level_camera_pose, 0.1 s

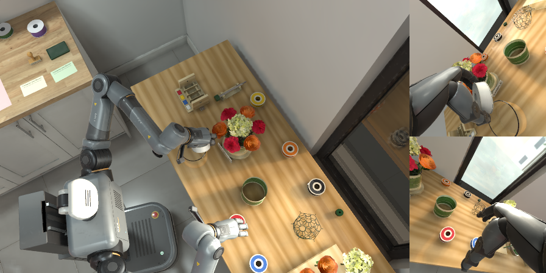R 24 1276 151, 0 100 0, 97 0 23, 96, tips 17 -13 122, 29 106 123, 6 107 125, -18 107 121. L -74 1285 487, -11 98 16, -96 -7 -25, 69, tips 17 -3 124, 27 -89 125, 6 -89 125, -14 -43 57. Base. Camera 1558, -4 93 37, 100 4 0
R506819288500600500597500523096t500500500i500500500m500500500r500500500 L481821372489598516404493475069t500500500i500500500m500500500r500500500 B500500500

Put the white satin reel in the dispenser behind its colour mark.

L477820384494600501403494476055t501481500i499511500m500509499
